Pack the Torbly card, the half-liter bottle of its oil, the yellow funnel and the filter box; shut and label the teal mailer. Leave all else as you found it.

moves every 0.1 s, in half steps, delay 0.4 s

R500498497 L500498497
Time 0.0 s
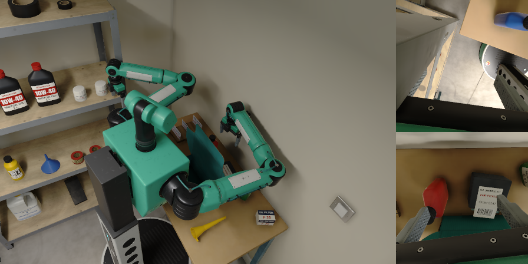C546 R569794521500600499563499422110e601749435 L413773565500600501563500422110e503731558

hold
R502498499 B499500500
R504498502 L498498497 B497499501
R507498503 B495499501
R508498501 B494499502
R512498504 B492499502
R513498508500502500500 B491498502
R517498510 B490498502
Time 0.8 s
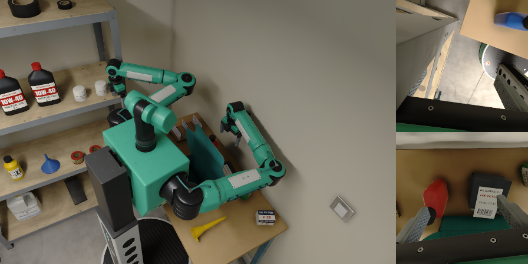C546 R569794522500600499563499422110e600749435 L413773565500600500563500422110e502731557

R519498509 B489498503
R521498512 B487498504
R519498513502502499500 B486497504
R522498514 B485497504
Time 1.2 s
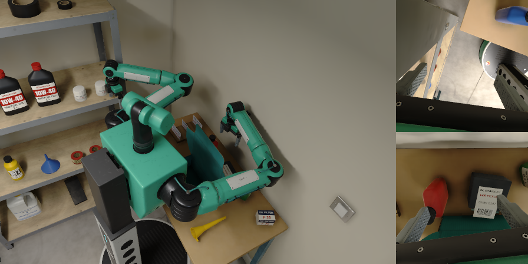C546 R569794521500600499562499422110e597749434 L409773562500600501563500423110e499731555

R525496512 B485497504
R527498515500502500500 B484497504
R527498515 B484497504
R528498517500502500500 B483497504
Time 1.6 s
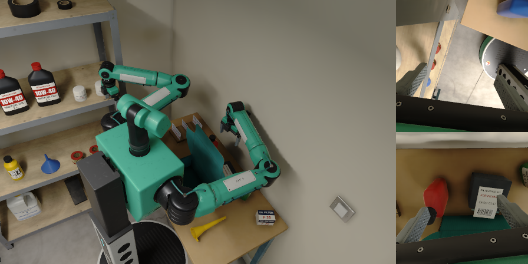C546 R569794522500600499563499422110e592748433 L404773557500600500564500423110e494731551

R527496515502502499500 B483497504
R526498517 B483497504
R527498516502502499500 B483497504
R528498517 B483497505
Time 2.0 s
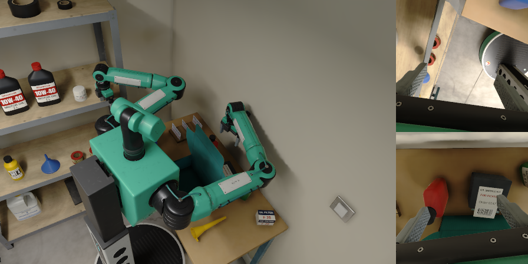C546 R569794521500600499563499422110e587748431 L399773551500600501565500424110e488731546

R527498516500502500500 B484497505
R524498515 B484497504
R526498514500502500500 B485497504
R525498513 B485497504
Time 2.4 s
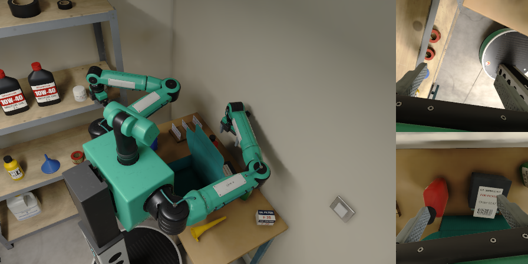C546 R569794521500600499562500422110e580747430 L392773545500600501566500425110e482731541

R523498514502502499500 B486497504
R521498511 B487498503
R520496509 B488498503
R518498510500502500500 B489498502
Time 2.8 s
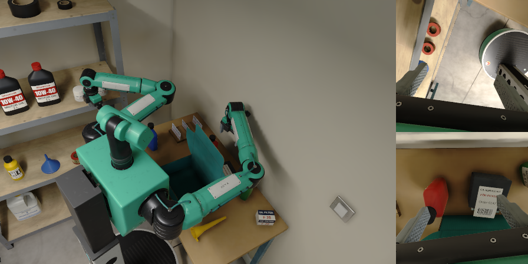C546 R569794521500600499563499422110e574746429 L386773539500600501567500426110e476731536

R514498508 B491498502
R513498506 B492499502
R510498505 B493499502
R507498503 B495499502
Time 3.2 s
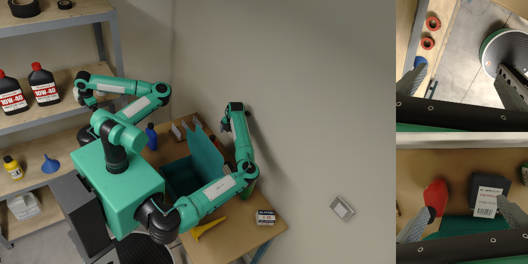C546 R569794521500600499563499422110e569745429 L382773534500600501568500426110e472731532

R504498500 B496499501
R504498500
hold
hold
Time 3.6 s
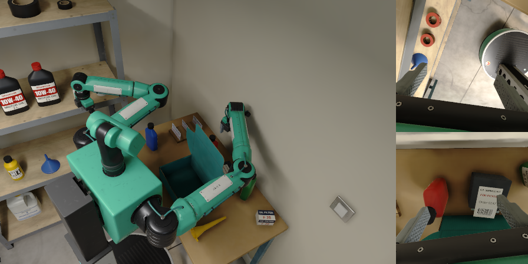C546 R569794521500600499563499422110e565745429 L379773531500600501568500427110e470731530

hold
hold
hold
hold
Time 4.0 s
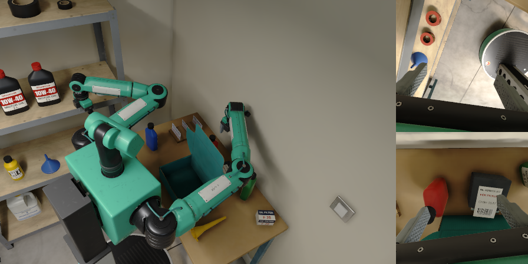C546 R569794521500600499563499422110e565744429 L379773531500600501568500427110e469731530

R500494496 L501494497
R501484497e496488505 L501484497e507490496
R499470498e494474506 L500470496e507476496
R498460497e494460506 L498460497e505464497
R497450495e496454505 L498450497e507458496
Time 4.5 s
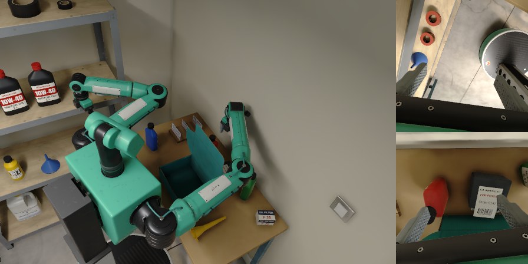C546 R569794521500600499563499422110e565744428 L379773531500600501568500427110e469731530

R500440496e496448505 L501440497e506450494
R500438496e494448506 L500438496e506450494
R501452497e494458506 L500452496e504460495
R500464496e494466506 L500464496e505470497
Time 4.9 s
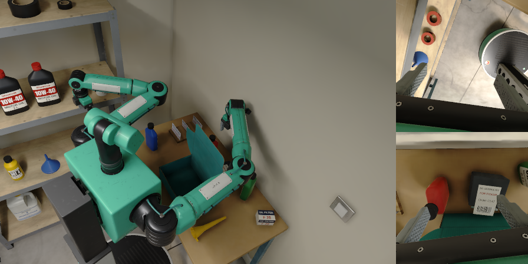C546 R569788521500600499563499422110e565737429 L379766531500600501568500427110e469724530

R501462497e496464505 L501462497e507466496
R501452497e496456505 L499452498e507458496
R500456496e496458505 L500454496e507460496
R499454494e496458505 L500454496e507460496
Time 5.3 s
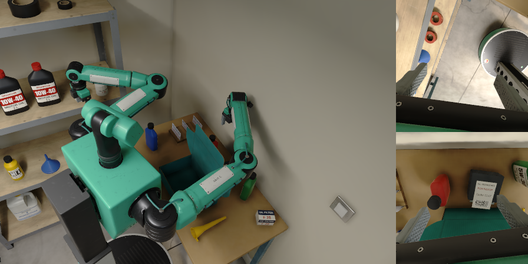C546 R569777521500600499563499422110e565727429 L379756530500600501568500427110e469714530

R500454496e496456505 L500454496e507460496
R499450498e494452506 L499450498e507456496
R498452497e494454506 L498452497e507456496
R500450496e496454505 L500452496e504456495
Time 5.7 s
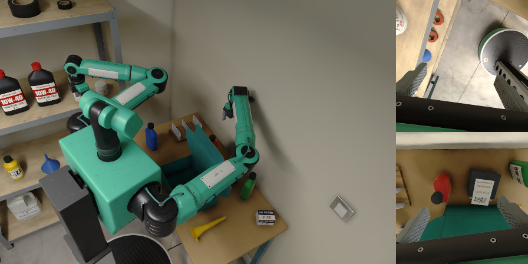C546 R569768521500600499563499422110e565718428 L379747531500600501568500427110e469705530

R500458496e496458505 L500458496e507462496
R500468496e494466506 L501466497e509470495
R500482496e495478508 L501480497
Re495492508
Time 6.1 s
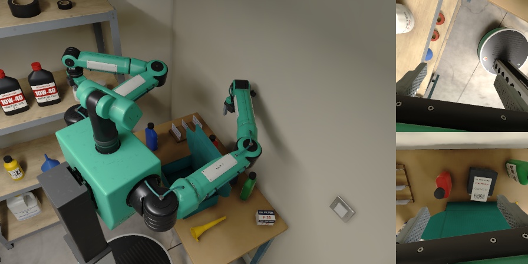C546 R569758521500600499563499422110e565708429 L378737531500600501568500427110e469695530

hold
hold
hold
hold
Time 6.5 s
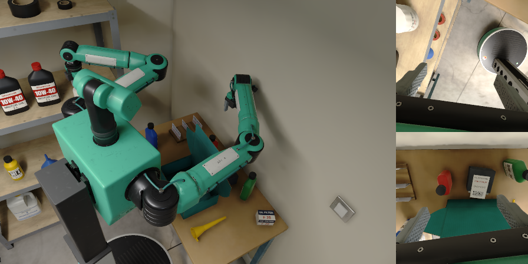C546 R569753521500600499563499422110e565703428 L379732531500600501568500427110e469691530

R512512474500512500460 L469486477497498507460
R526530454500524500460 L440472459494496513460
R535542441500534500470 L422460445492496517460
R534542440502538499500 L416454439488496519460
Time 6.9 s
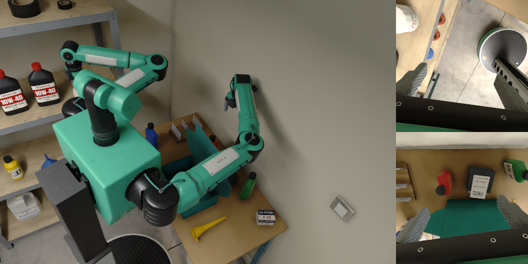C546 R569753521500600499563499422110e565703428 L379732531500600501568500427110e469690530

R534542440502540499500 L417446433486494520474
R534540440501538502500 L420438430485494521500
R535542441501538502500 L426428425482494525500
R536542440500540500500 L435422425481492526500
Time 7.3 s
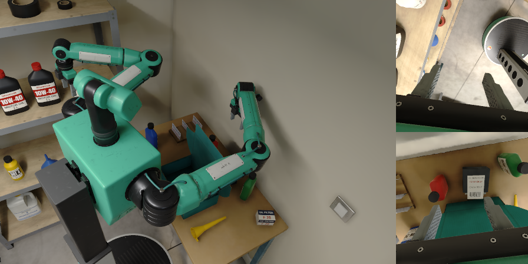C546 R575761511500600499544499410068e572708418 L364725521489599494570503429049e458688538

R533542440500540500500 L448414422478492525500
R534540440500540500500 L459406422478490525500
R532540441500538500500 L474402422476490526500
R532540441501538502500 L486400424474488527500
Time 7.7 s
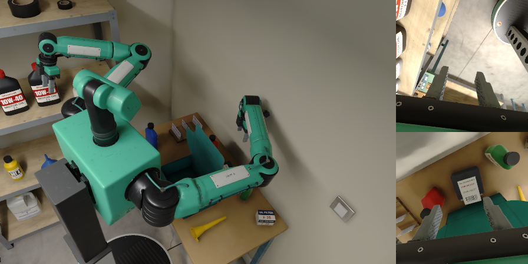C546 R582770499500600500517500401068e578713406 L348711507474595482573507432044e445686545

R532542441501538502500 L501396429476486529500
R532540441500540500500 L515396432476486529500
R532542441500540500500 L531396436477486531500
R530540442500538500500 L545398440477484531500
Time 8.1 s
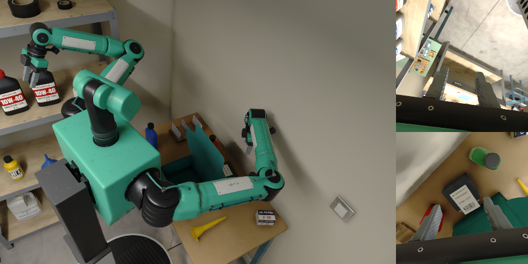C546 R589779487500600500488500401068e582718394 L342691491460584465576510436044e437686548

R526536447501532502500 L559404447477482531500
R521528457501522502500 L568412454477482531500
R510516475500512500500 L578420462478482530500
R504504491 L583428468478482530500
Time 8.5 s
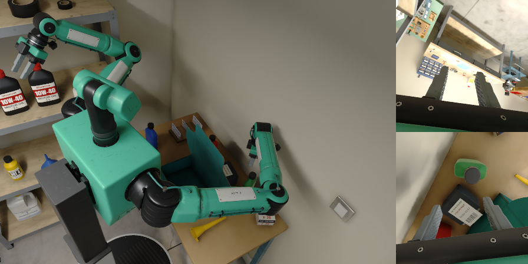C546 R595788475500600500460500408068e584722383 L348670478448567447580516442044e435690549

L589438474479480531500
L593444476479478531500
L596454481480478529500
L599462486480478529500
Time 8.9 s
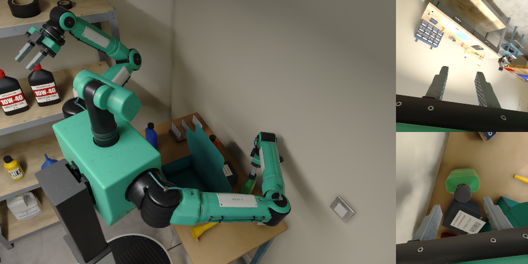C546 R598792470500600500451500413068e585724378 L364653469443546432582526449044e435699550

L599472493482476528500
L599480498482476528500
L597488502482474528500
L595496505482474528500
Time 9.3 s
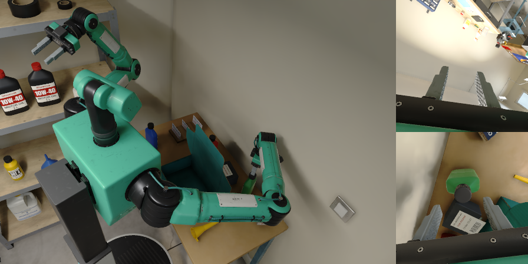C546 R598792470500600500451500413068e585724378 L384643465447523419582537457044e433712550

L595504510484472528500
L593510514486472527500
L589514516485470525500
L584520519487470524500
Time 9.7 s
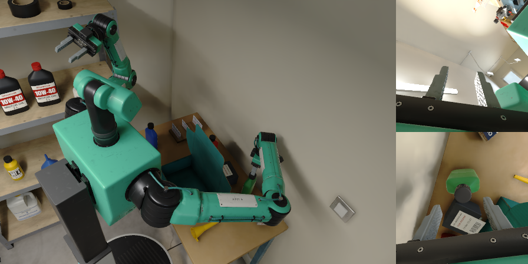C546 R598792470500600500451500413068e585724378 L405640466460503409581548466044e425726549

L581526521490470525500
L580530524490468525500
L577534526491466524500
L573536531491466524500
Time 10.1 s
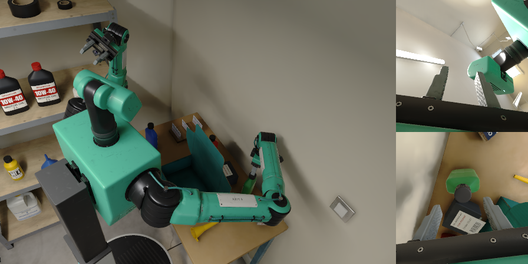C546 R598792470500600500451500413068e585724378 L424643469480487403577560476044e413737547

L569540533491468524500
L567544534494468525500
L567548534494468525500
L564550536491468524500
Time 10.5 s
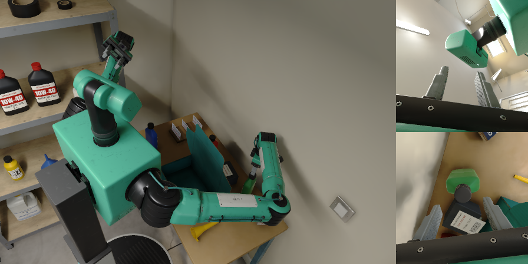C546 R598792470500600500451500413068e585724378 L441650476506479402569571489044e396744544

L563552539491468524500
L562556540491468524500
L561560542490468522500
L556560541488470519500
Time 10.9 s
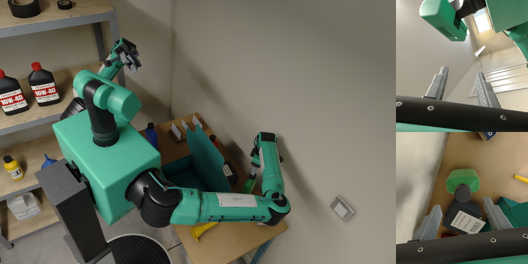C546 R598792470500600500451500413068e585724378 L455660484531476408557582498044e380747540

L534538526493480511500
L511512507
L501500497501498502500
L500498496
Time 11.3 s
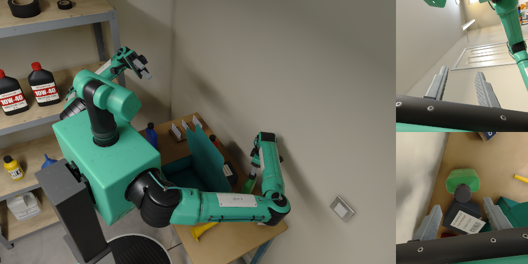C546 R598792470500600500451500413068e585724378 L468673493555476420543590503044e367747535

hold
hold
L497498495
R498496497 L496496493
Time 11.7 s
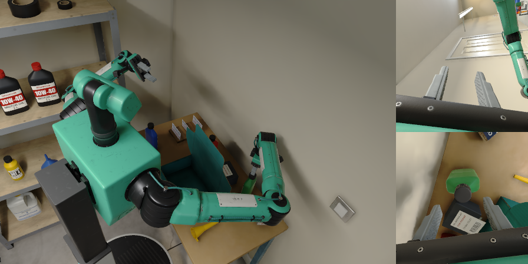C546 R598792470500600500451500413068e585724378 L470675494558477422541591503044e366747534

R497496495
hold
L500498496
hold
L507508503498496501500
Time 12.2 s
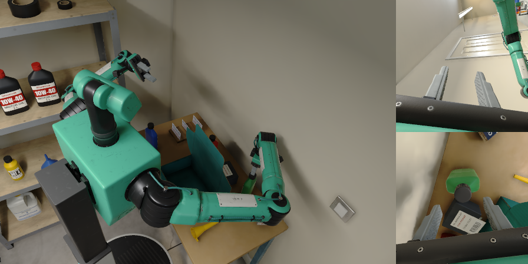C546 R598792470500600500451500413068e585724378 L469674494558477422541591503044e365747534

L527534521494484509500
L545560538488472514500
L551574546484468517500
R499498498 L550576547484466517500
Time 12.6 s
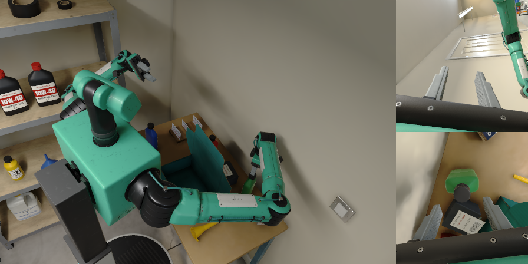C546 R598792469500600500451500413068e585724378 L470674494558477422541591503044e365747534

L548582548484466517500
L544584548483466515500
L539584549483464515500
L535586549485464514500
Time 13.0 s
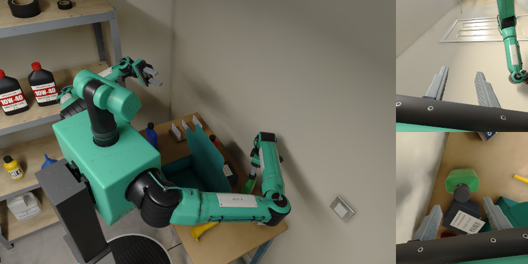C546 R598792469500600500451500413068e585724378 L479687502574476437532595501044e357748529

L530590550487464513500
L527590549487464513500
L523594549487462513500
L516594546488462512500
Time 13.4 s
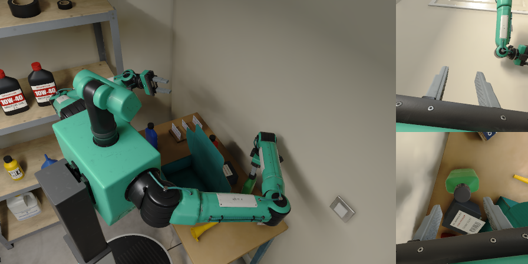C546 R598792469500600500451500413068e585724378 L489705514589479460522598496044e351748525

L511596545489462513500
L508596544489462513500
L505596544491462515500
L505600544491462515500
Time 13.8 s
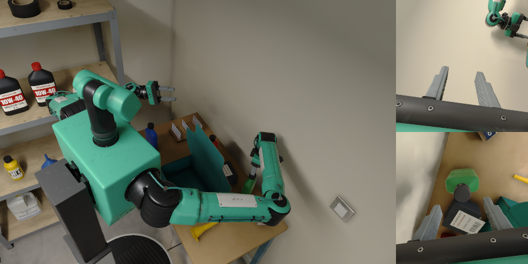C546 R598792469500600500451500413068e585724378 L494724524598484487515598491044e348749522

L504598542493464519500
L502598538492468521500
L504596537492470526500
L506594536493474530500
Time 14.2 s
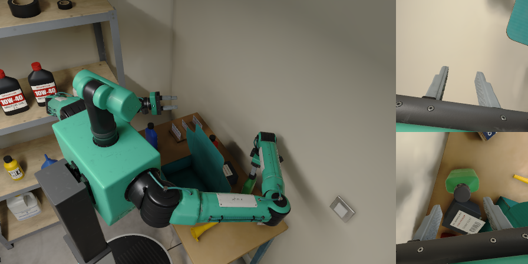C546 R598792469500600500451500413068e585724378 L497745534599493515509599487044e349749523

L507588535493478535500
L509584537492482537500
L509578537492484537500
L507574538492486537500
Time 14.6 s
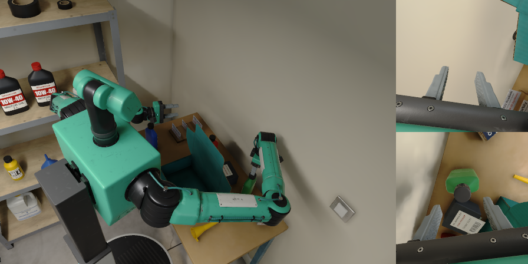C546 R598792469500600500451500413068e585724378 L498765543592510537497598481044e355749527

L504568537493488539500e555488532
L505564539492490540500
L503558543491492538500
L501556544491492538500
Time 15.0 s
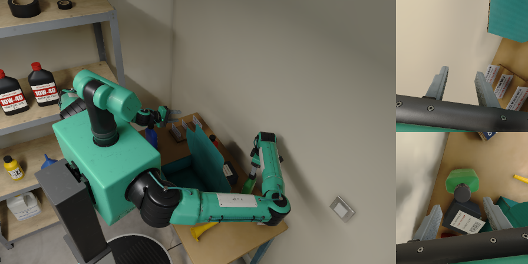C546 R598792469500600500451500413068e585724378 L500783551581535547474593475044e365748533

L500548542491492538500
L500546542489492540500
L500542542488492538500
L498538543488492538500
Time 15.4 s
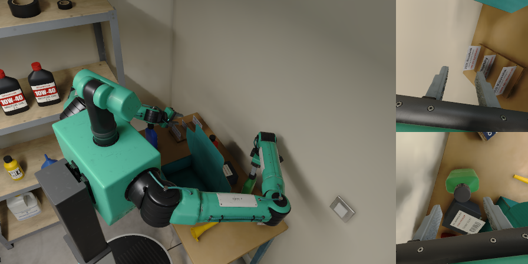C546 R598792469500600500451500413068e585724378 L502797560564558550452581467044e375745539

L496532543486494539500
L494530541485494537500
L492526537484496535500
L491524536482496536500
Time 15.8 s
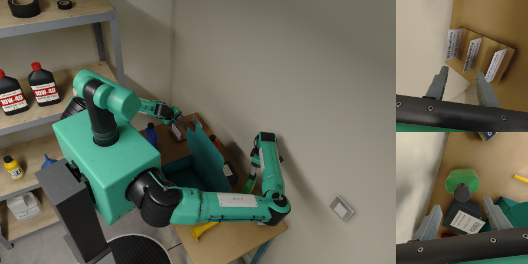C546 R598792469500600500451500413068e585724378 L502807570543577547434562458044e388744543

L490520534481496535500
L487516529480498533500
L485510521483498527500
L485506514486498523500
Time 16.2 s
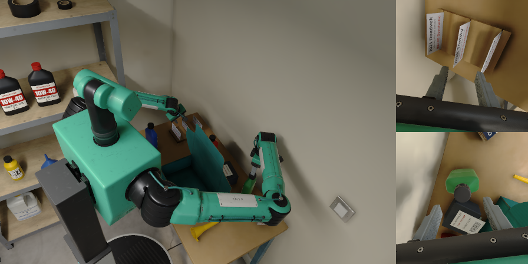C546 R598792469500600500451500413068e585724378 L501813579518590539422537450044e401743545

L484506512487500522500
L488506512489500516500
L493502507494500509500
hold
